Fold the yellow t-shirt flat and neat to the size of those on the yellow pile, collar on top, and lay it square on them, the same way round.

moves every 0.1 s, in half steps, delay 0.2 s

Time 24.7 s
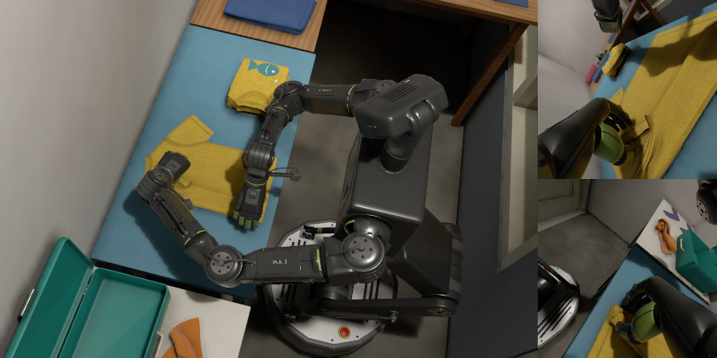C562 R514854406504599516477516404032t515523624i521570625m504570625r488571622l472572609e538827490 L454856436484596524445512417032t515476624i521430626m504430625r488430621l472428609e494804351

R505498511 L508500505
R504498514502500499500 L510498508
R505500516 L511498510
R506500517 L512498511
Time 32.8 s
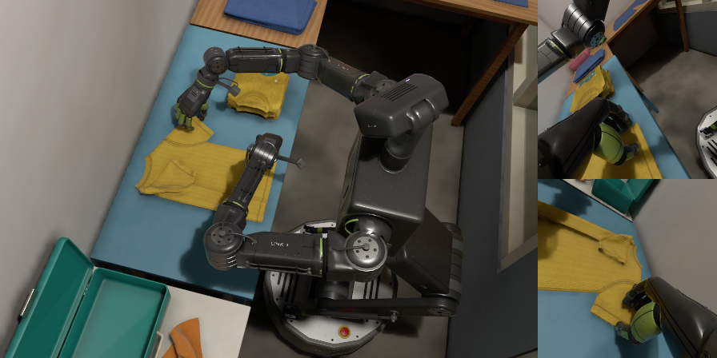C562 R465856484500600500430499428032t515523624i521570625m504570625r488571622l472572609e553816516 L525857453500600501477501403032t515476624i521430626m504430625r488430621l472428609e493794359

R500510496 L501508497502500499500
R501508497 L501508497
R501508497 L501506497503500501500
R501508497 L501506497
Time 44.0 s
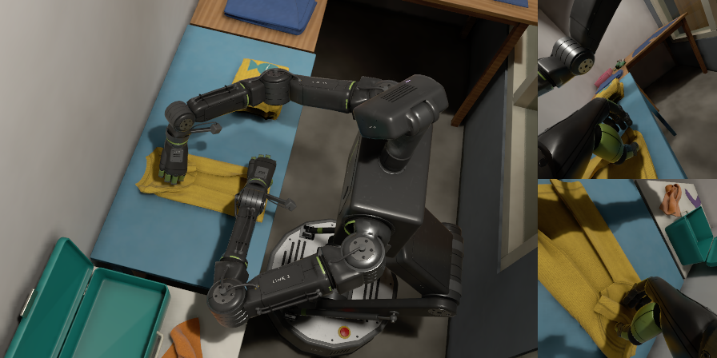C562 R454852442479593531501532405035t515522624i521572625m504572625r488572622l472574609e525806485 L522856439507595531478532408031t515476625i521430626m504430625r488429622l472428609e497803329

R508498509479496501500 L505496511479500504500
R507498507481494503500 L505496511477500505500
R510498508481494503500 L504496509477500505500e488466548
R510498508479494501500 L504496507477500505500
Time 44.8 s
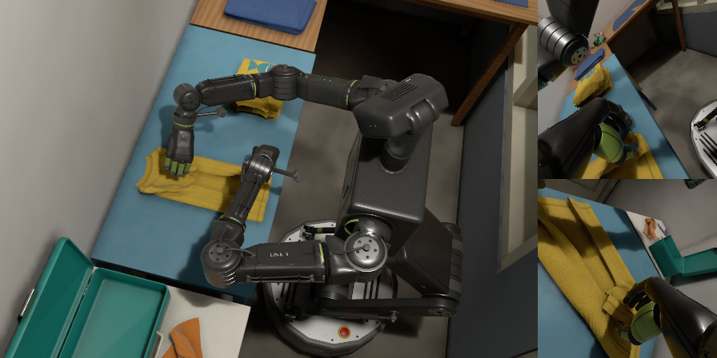C562 R457853444476597498509500400035t515522624i521572625m504572625r488572622l472574609e533815495 L522855443499600496477496403031t515476625i521430626m504430625r488429622l472428609e492791351

R507504500487496501500 L501500497486500504500
R508504497488498500500 L500502493489500502500
R507506496488498500500 L500502488489500502500
R507504496491498501500 L499500487492500503500
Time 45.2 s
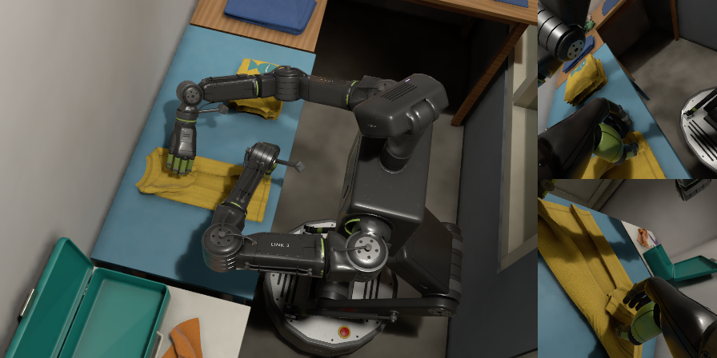C562 R458853444475596487512490401035t515522624i521572625m504572625r488572622l472574609e535817495 L522856442497599485478485404031t515476625i521430626m504430625r488429622l472428609e492788356

R507502493496498500500 L500500488495500503500
R506500491 L499500487
R507498488 L497500485
R506496484500500500500 L498500482
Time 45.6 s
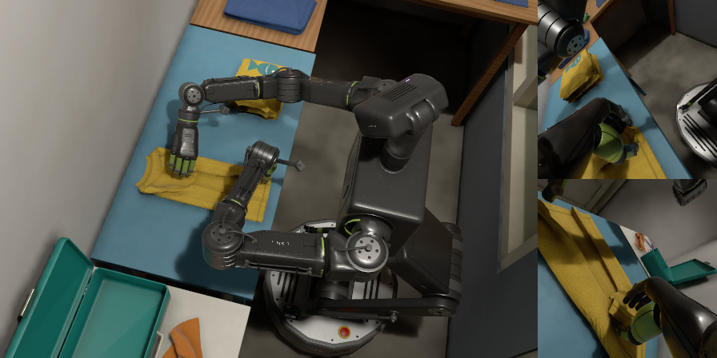C562 R459854443475595481513484402035t515522624i521572625m504572625r488572622l472574609e536819496 L522856440495598480478479405031t515476625i521430626m504430625r488429622l472428609e492786358

R504498481 L498498482
R502498477 L498498482
R504498476 L497500481
R503496475 L497500481
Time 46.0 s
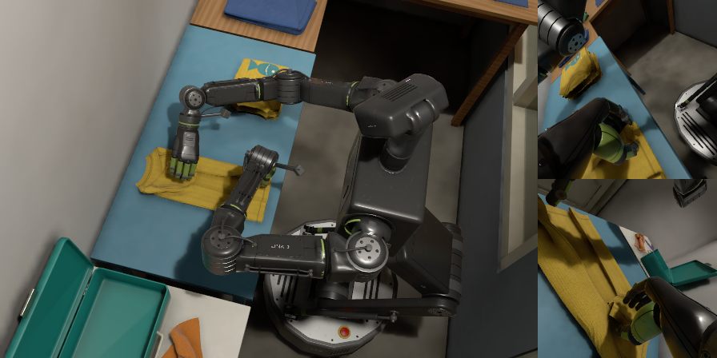C562 R460854440475595481513484402035t515522624i521572625m504572625r488572622l472574609e536820495 L521856436495598480478479405031t515476625i521430626m504430625r488429622l472428609e492786354

R503498475 L497498481
R502498473 L497498481
R503498472 L497500481
R504498473 L497500481e500490481
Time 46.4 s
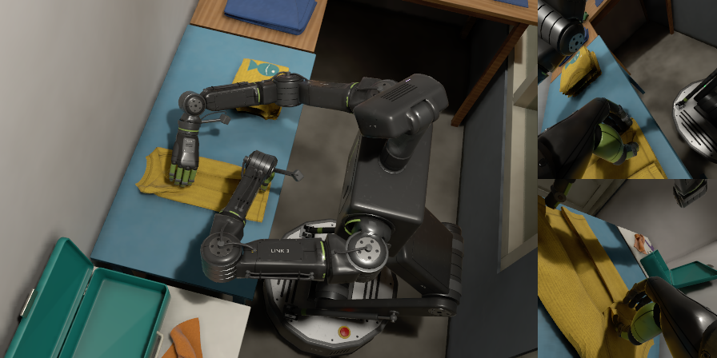C562 R460854435475595481513484402035t515522624i521572625m504572625r488572622l472574609e535821493 L520856432495598480478480405031t515476625i521430626m504430625r488429622l472428609e491786350

R504498476 L498498482e500492481
R502496477 L498498482
R502496477 L498498482
R503496479 L498498482
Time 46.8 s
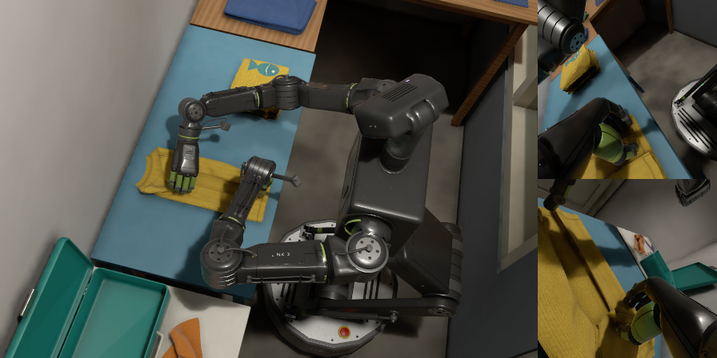C562 R461854429475595481513484402035t515522624i521572625m504572625r488572622l472574609e534821491 L519857428495598480478480405031t515476625i521430626m504430625r488429622l472428609e492785346

R504498483 L496498483
R505498485500502500500 L497498485
R504494488501506497500 L497496485
R504490488501508497500 L499492487502498499500
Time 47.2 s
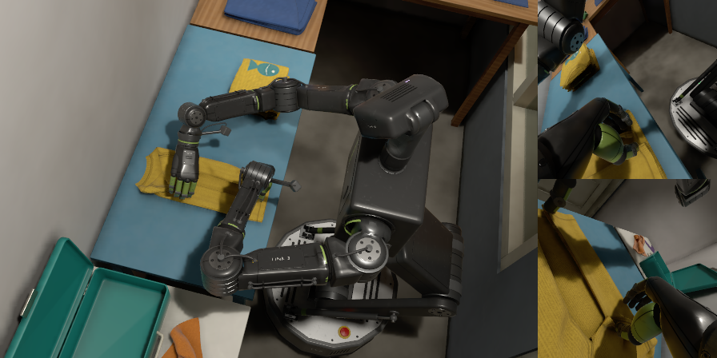C562 R461854425475595481513484402035t515522624i521572625m504572625r488572622l472574609e534822489 L518856425495598480478480405031t515476625i521430626m504430625r488429622l472428609e492785342

R504484488501508497500 L497486488
R503480491502508496500 L497480488503498501500
R505474492502508496500e493484504 L499478487
R505472492502508496500e493482504 L499476487
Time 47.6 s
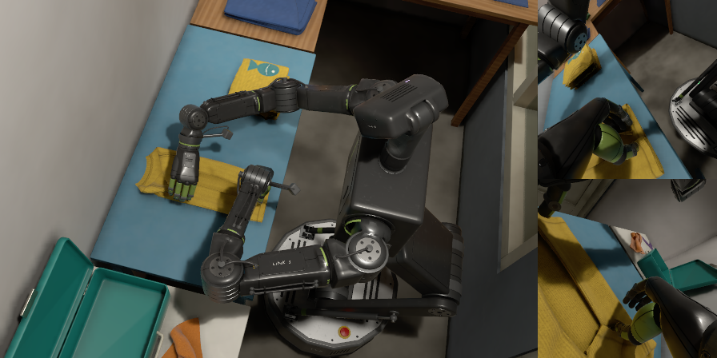C562 R462852423476596483507485401035t515522624i521572625m504572625r488572622l472574609e534822489 L517855422496598481479481404031t515476625i521430626m504430625r488429622l472428609e492784338

R503470493501508497500e492486503 L498474489502498499500
R503472493501506497500 L496474491
R503472493501506497500 L498474489503498501500
R504478495501506497500 L499480491501498502500
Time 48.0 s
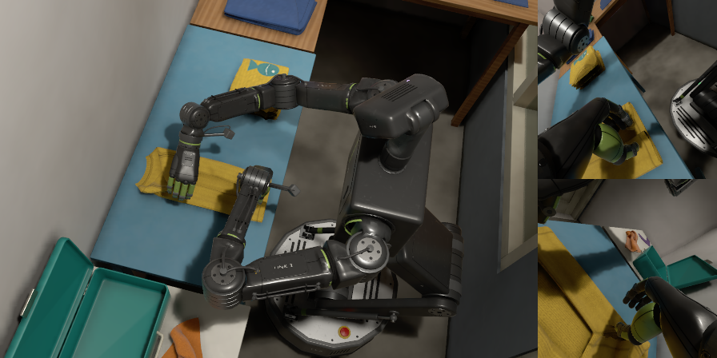C562 R462846421478597486501486401035t515522624i521572625m504572625r488572622l472574609e532819490 L516850419496598483480482404031t515476625i521430626m504430625r488429622l472428609e493782334

R503488498 L500490496
hold
hold
L503498501
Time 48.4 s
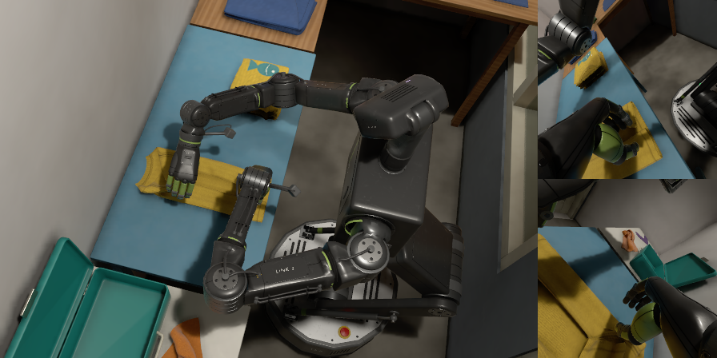C562 R463843421479597487497486401035t515522624i521572625m504572625r488572622l472574609e531817490 L516846418496599483481483403031t515476625i521430626m504430625r488429622l472428609e494780331

R505496504500502500500r500501500l501501500 L502498499500498500500t500502500i500498500m500498500r500498500l500498500
R509496511501506497500 L500498496502496499500
R514496517502508496500l500501500 L499498491503494501500
R517494520501510494500 L498498489503492501500
R520494523501512494500 L496498491503490501500
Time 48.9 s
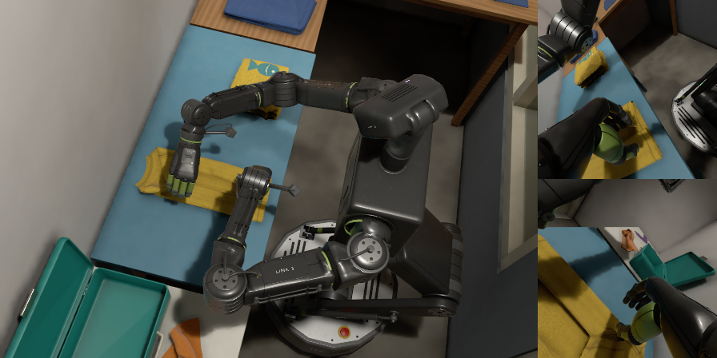C562 R463843422480597488495486401035t515522624i521572625m504572625r488573622l473574609e532817491 L515846418496599484482483403034t515477625i521429626m504429625r488428622l472426609e494780331

R522494526501512494500 L496498491503488501500
R525494527501514494500 L497500488504488500500
R527494528503516493500 L497500488504488500500
R527494528503516493500 L496500486506486501500e509496480
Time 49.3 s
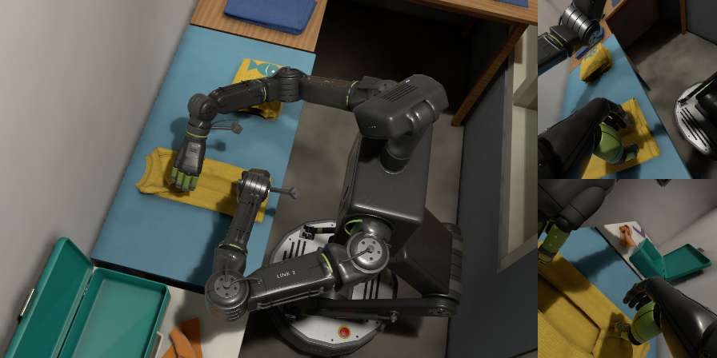C562 R467842427483598490486488402035t515522624i521572625m504572625r488573622l472575609e535818496 L514846416497599485490485402035t515478625i521428626m504428625r488427622l472426609e495780327

R530494528502516492500 L496498486506484501500e509500477
R533494529502518492500 L496498486504484500500e509504477
R533496529502520492500 L496500486504484500500
R533494526502520492500 L496502486506482501500
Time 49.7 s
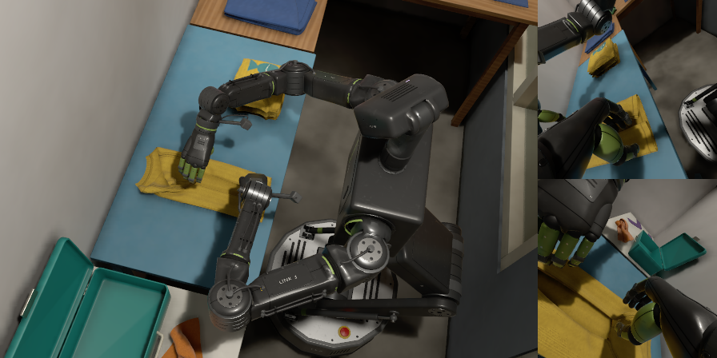C562 R473841433487599493474490404035t515522624i521572625m504572625r488573622l472575609e540818503 L513847413498599489500489401035t515478625i521428626m504428625r488427622l472426609e497781321

R536496522503522491500 L496502486506482501500
R536496519503522491500 L497500488506482501500
R535498518503522491500 L496502491506480501500
R536498512503522491500 L499502491504480500500
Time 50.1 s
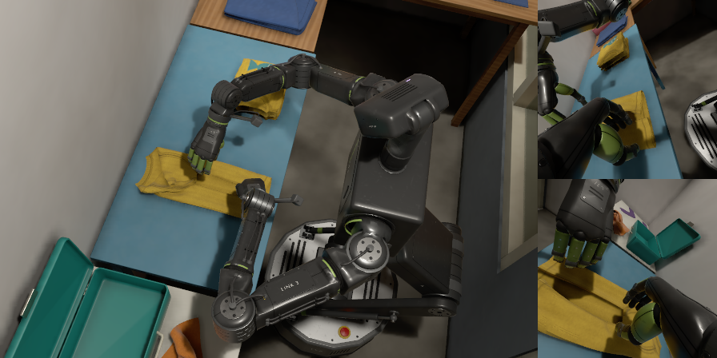C562 R480841439492600497459494409035t515522624i521572625m504572625r488573622l472575609e546818509 L512847410500600493513493401035t515478625i521428626m504428625r488427622l472426609e499783316

R536498508503524491500 L499502491504480500500
R538498504501526494500 L498502494507482500500
R542500502501528497500 L500502496507482500500
R543502501502528499500 L501502497506480501500
